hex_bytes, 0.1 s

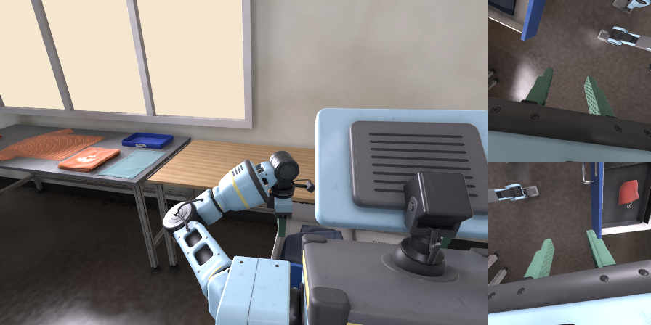R 532 556 619, 0 100 0, 17 0 99, 51. L 98 559 687, -1 100 0, -5 0 -100, 49. Base. Camera 1031, -1 44 90, 100 3 0

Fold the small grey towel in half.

8008008008008008008998008008008008008008D27F4715842
